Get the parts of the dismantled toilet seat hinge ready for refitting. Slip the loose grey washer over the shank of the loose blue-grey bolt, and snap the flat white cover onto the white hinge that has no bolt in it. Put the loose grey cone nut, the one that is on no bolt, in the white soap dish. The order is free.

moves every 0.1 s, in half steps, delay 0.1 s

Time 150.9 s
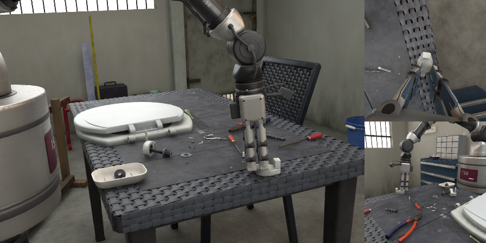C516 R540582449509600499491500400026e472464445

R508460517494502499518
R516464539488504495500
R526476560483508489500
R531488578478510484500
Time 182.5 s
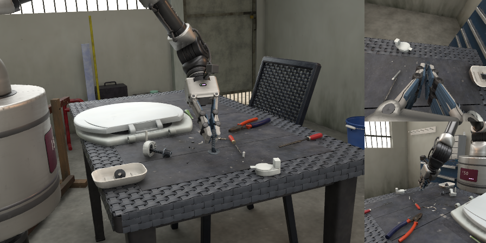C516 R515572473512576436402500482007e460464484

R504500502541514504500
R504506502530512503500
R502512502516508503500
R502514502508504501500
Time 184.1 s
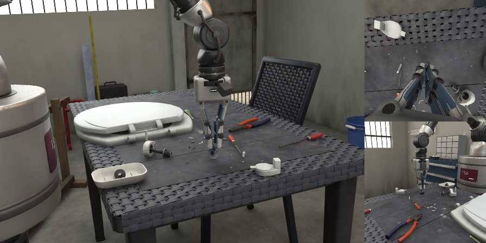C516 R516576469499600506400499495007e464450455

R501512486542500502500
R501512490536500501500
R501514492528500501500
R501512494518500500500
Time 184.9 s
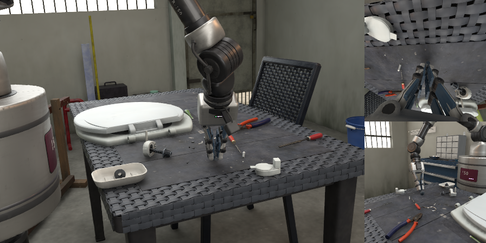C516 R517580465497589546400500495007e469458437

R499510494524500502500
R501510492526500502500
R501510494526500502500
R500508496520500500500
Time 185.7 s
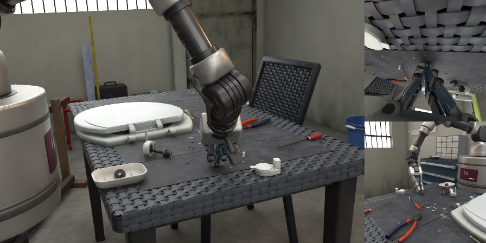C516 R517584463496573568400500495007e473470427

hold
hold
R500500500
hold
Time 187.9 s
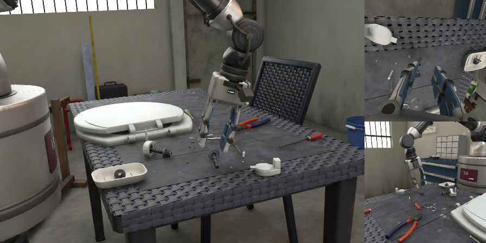C516 R516573463472596501404472492044e470462451

R500500502455496492500
R498500500455496490500
R500502500457496488500
R500500500458496484500
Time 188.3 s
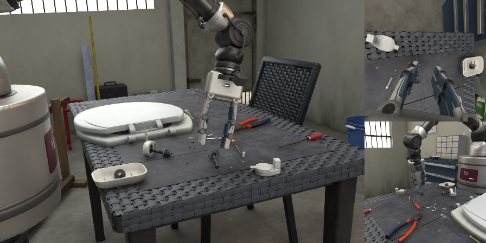C516 R516573463478593469403476498044e469463463

R500498502458494482500
R500498502460492480500
R500502500464492479500
R500500500468492479500
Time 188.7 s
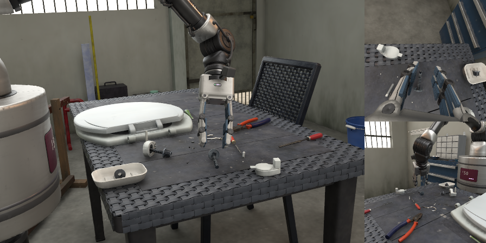C516 R517573463493581442401490498044e466466474

R500498500474494484500
R500500500483494489500
R502500500
hold
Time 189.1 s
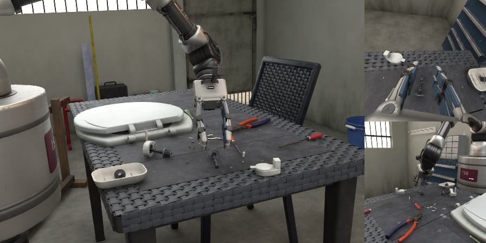C516 R517573463504571429400500495044e464469480

hold
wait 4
R500510500500500500482
R500520500500498500500
R500534500500496500500
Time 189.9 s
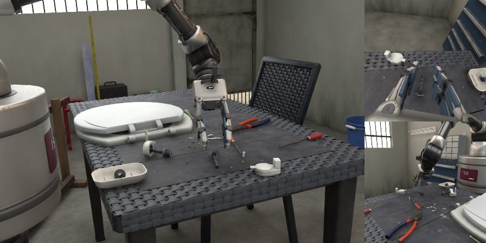C516 R517573463504571430400500495043e464470481

R498542500500496500500
R500540500500496500500
R500530500
R500518500
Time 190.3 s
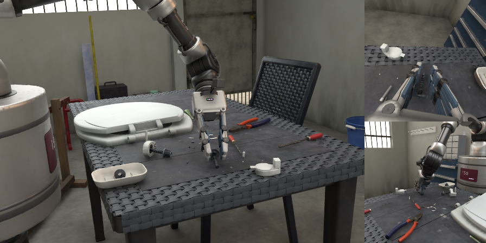C516 R517581463506571430400500492026e465475482

R500510500
hold
hold
R500500500500500500475
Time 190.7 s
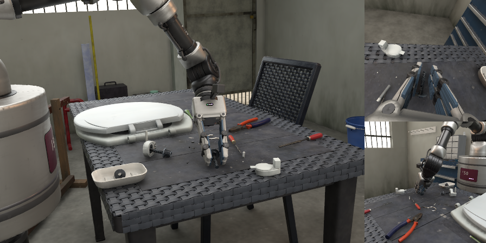C516 R517584463506571430400500492026e465477482

hold
hold
hold
hold
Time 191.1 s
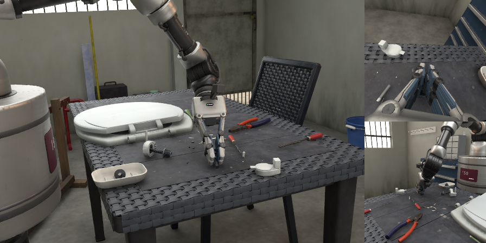C516 R517584463506571430400500492008e465477482

hold
hold
hold
hold
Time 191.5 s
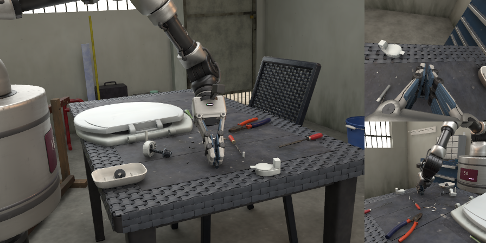C516 R517584463506571430400500492007e465477482

hold
R500498502494500499500
R500496502488500499500
R500494504478500498500
R501490506470500497500
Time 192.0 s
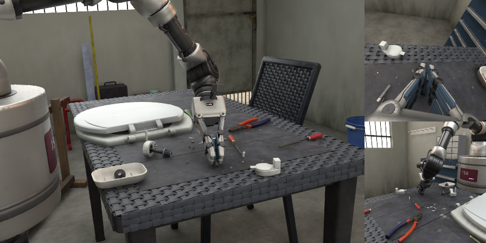C516 R517583463506568427400500492007e465479483

R499482508470500497500
R501476508474498498500
R505468510482496500500
R513466513492492499500
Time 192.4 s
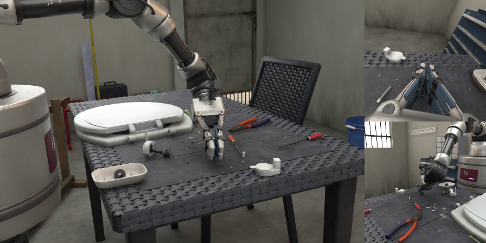C516 R517579465507551414400500491007e464488488

R530470525500482500500
R546480540504472500500
R557490553504464502500
R563496557504460502500
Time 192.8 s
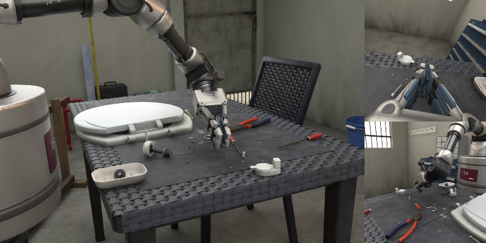C516 R523573470518549415402500479007e462486490

R568498560504458500500
R568500560504458500500
R570500562502458500500
R570502562502458500500
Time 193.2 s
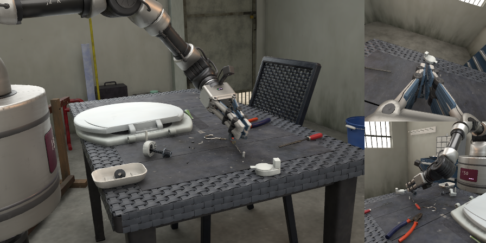C516 R537573482542551425413500451007e460487493

R568504562500458500500
R568504562498460498500
R566506560498462496500
R561508557498464496500
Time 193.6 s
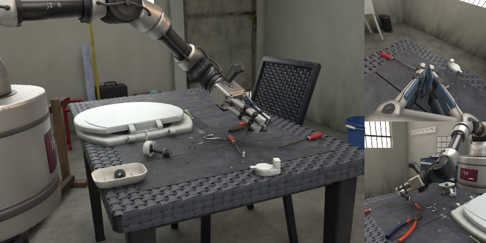C516 R552573495562551440430499428007e460492494

R550514546498470496500
R537520531498478496500
R522520516500488496500
R509516507
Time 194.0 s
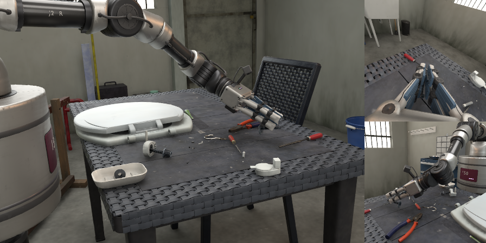C516 R562576505574548453447499415007e460500494

R502510502
R500504500500498500500
hold
hold
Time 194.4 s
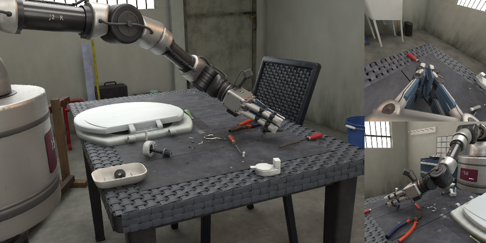C516 R564578506576547455449500414007e460503494

hold
R500500502498500496500
R498502502497500494500
R498508502497500494500
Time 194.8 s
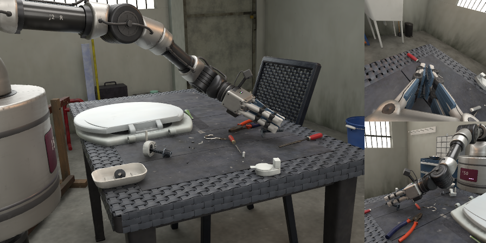C516 R564578506577546455449500414007e460503494

R500510500
R502510500500500502500
R502508500503500506500
R502510496507500511500
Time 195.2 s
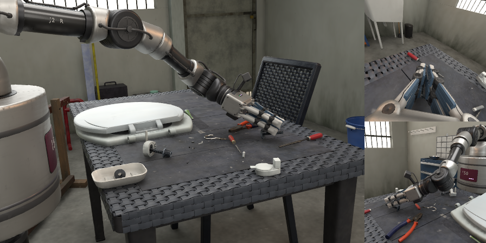C516 R564580506577545455449500414007e459506494

R504510498509500515500
R504510498512500519500
R506510497512500521500
R506508495512500521500
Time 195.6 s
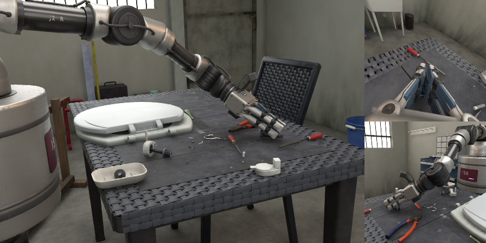C516 R564582506571557458449500414007e461504492

R504508498512500519500
R504506500509500513500
R504504500505500510500
hold
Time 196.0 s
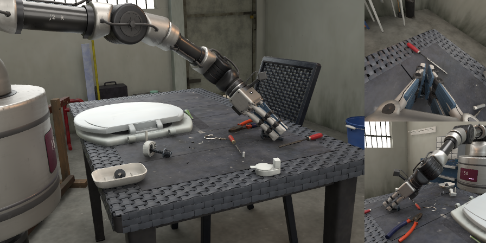C516 R565583505563568463449500414007e463503489

R500500500500500502518
hold
hold
hold
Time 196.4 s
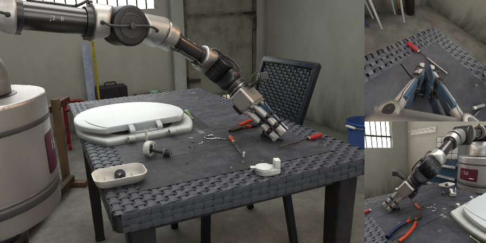C516 R565584505562569463449499414015e463505488

hold
hold
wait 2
R500492500
R500482500
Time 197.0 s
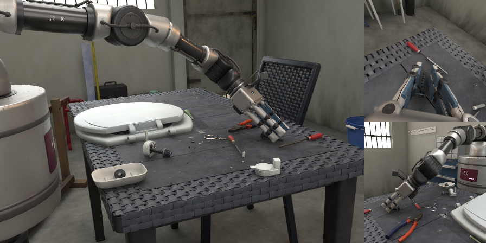C516 R565584505562569463449500414026e463505488

R498466500
R494456499500500500540
R488440495500500500540
R479434492500500500540
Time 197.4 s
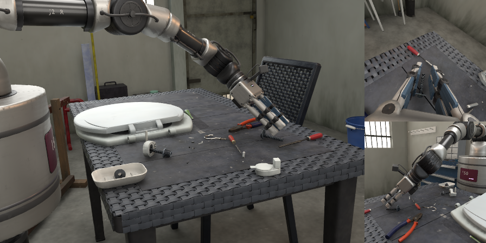C516 R565577505562569463449500414026e463496489

R473430488500500500540
R467436487500500500540
R473450488500502502540
R483468493500502502536
